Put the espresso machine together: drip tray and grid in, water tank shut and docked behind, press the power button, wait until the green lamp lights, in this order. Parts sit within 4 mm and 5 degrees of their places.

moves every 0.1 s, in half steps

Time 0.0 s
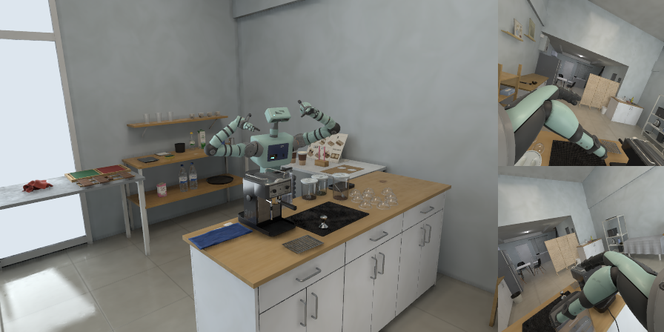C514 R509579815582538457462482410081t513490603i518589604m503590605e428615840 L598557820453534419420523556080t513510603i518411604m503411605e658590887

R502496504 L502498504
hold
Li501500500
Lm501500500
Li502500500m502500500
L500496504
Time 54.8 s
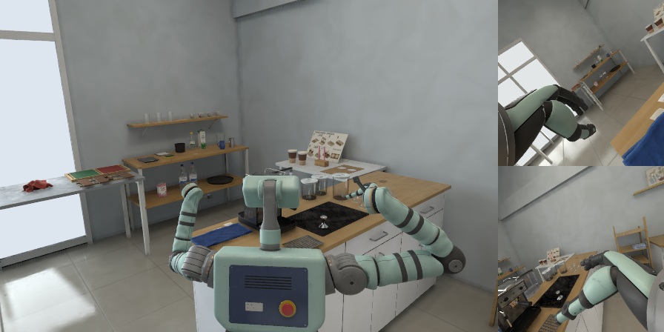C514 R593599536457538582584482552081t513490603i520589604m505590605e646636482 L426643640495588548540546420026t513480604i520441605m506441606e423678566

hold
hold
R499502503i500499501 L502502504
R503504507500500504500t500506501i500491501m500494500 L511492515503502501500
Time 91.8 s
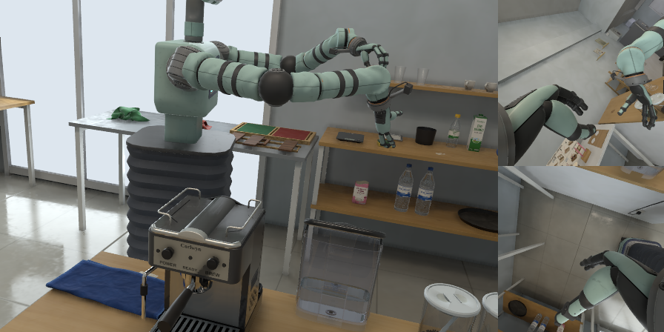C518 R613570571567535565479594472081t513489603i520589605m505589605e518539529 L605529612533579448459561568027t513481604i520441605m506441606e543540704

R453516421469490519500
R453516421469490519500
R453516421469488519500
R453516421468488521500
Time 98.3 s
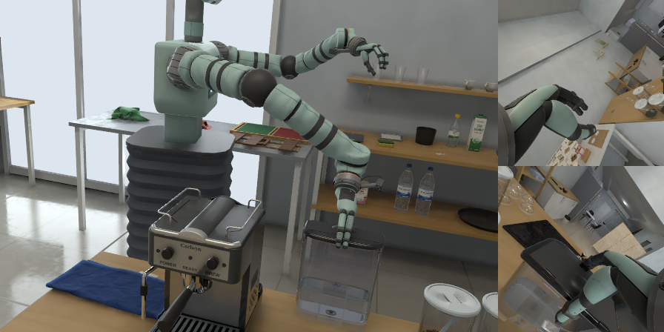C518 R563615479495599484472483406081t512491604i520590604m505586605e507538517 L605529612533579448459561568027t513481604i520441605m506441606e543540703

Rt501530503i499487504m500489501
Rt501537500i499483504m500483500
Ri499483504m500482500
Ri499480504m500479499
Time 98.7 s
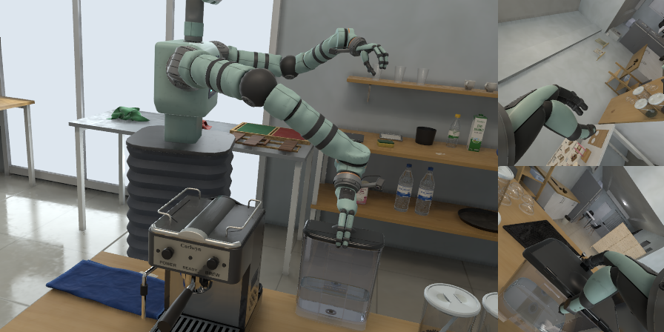C518 R563615480495598483472483406075t513500605i520589604m505586606e507538517 L605529612533579448459561568027t513481604i520441605m506441606e543540703

Rt501528499
Rt501529499m500480499
hold
Rt502531499i499484503
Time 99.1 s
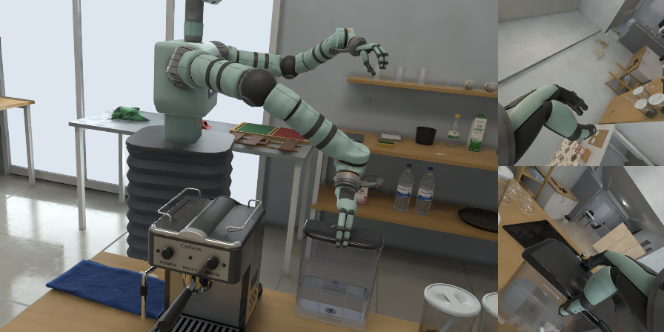C518 R563615480495598483471483406074t512499605i520587605m505584606e507538517 L605529612533579448459561568027t513481604i520441605m506441606e543540703

hold
hold
R499494498
R499488498
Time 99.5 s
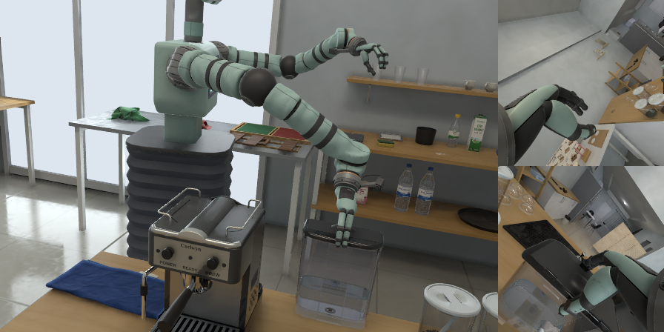C518 R563615480495599484472483406074t512499605i519586605m505584606e507538517 L605529612533579448459561568027t513481604i520441605m506441606e543540703

R498476500
R498462501
R494446509500502500500e492480492
R490430518500506500500e491468494
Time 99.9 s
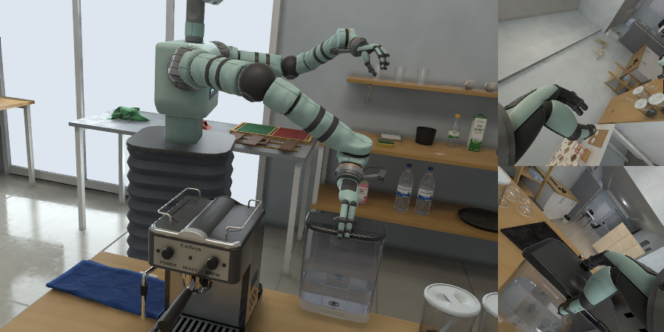C518 R563608480494599484471483406074t513499605i520586605m506584606e505534515 L606529611532579448459561568027t513481604i520441605m506441606e543540704

R484430523500514500500
R481436528500520500500
R475452537500526500500
R472460541500532500500t499531499i500485503
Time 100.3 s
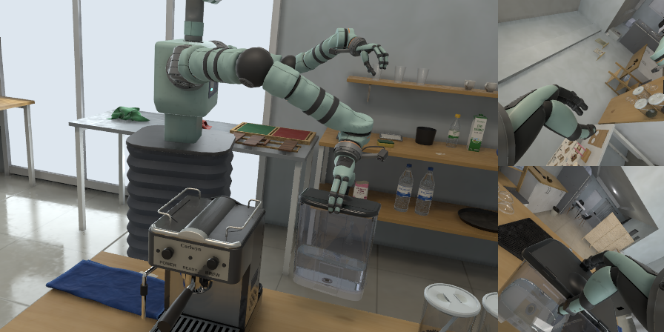C518 R558597486493599485455483412074t513499605i520586605m505584606e504526515 L605529612533579448459561568027t513481604i520441605m506441606e543540704

R470468540502534500500
R468476540502536500500
R466478539500538502500
R466478539500538502500
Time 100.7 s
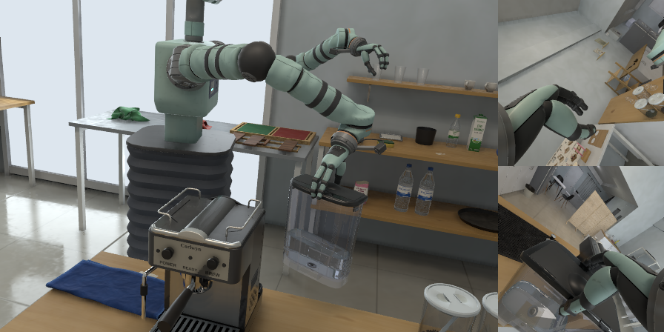C518 R552593494488599488433483428074t512499605i520586605m506584606e504523516 L605529611533579448459561568027t513481604i520441605m506441606e543540704

R465480535500538500500
R466482531502538500500
R467482529502538500500
R465482527500538500500
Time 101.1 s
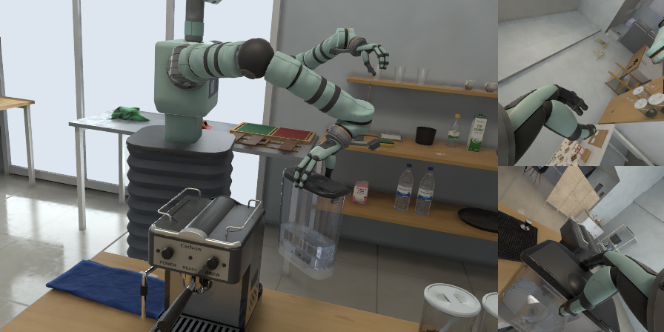C518 R545591500486599492415484450074t512499605i520586605m506584606e504521515 L605529611533579448459561568027t513481604i520441605m506441606e543540704

R465482527500538500500t502531499
R465484525502538500500
R466484523502538500500
R464484520500538500500
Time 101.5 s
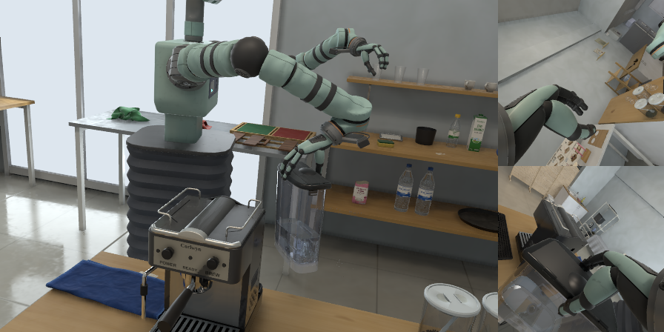C518 R538589505484599497404484476074t513499605i520586605m506584606e500520513 L605529611533579448459561568027t513481604i520441605m506441606e543540704

R465484517500538500500
R468486515500538500500
R468486515500536500500
R466486513502536500500
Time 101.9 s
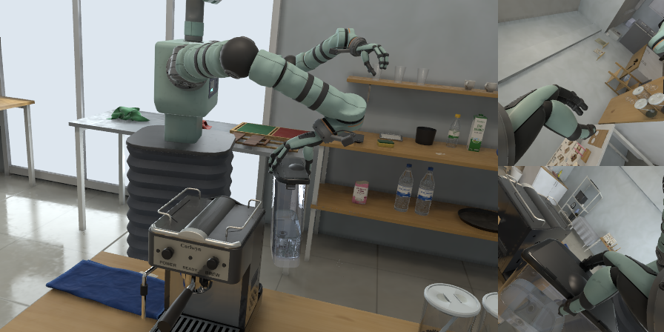C518 R531587508484599501401484504074t513499605i520586605m506584606e495521509 L605529611533579448459561568027t513481604i520441605m506441606e543540704

R469486509502538500500
R469484509500538500500
R470484507500536500500
R470484505500536500500e463512483
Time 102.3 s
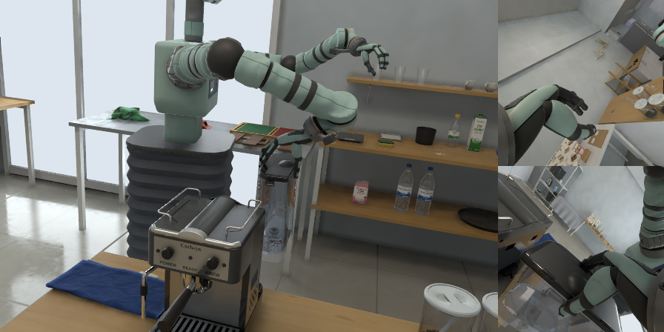C518 R525586509485599506407484532074t512499605i520586605m506584606e487522505 L605529611533579448459561568027t513481604i520441605m506441606e543540704

R470484503500538500500e463514483
R469486503500538500500e462506485
R471484501500536500500e466500488
R471482500500536500500e463498489
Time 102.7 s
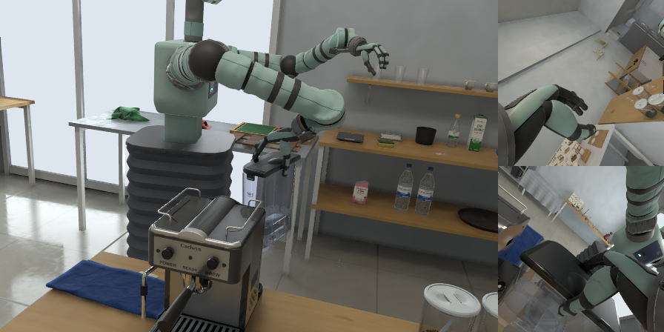C518 R519584509487599509420484558074t512499605i521586605m506584606e477523502 L605529611533579448459561568027t513481604i520441605m506441606e543540704

R473482500500536498500e463494491
R474482498500536498500t503531499i498486503e463490493
R472482496500538500500e462488495
R473480494500538500500
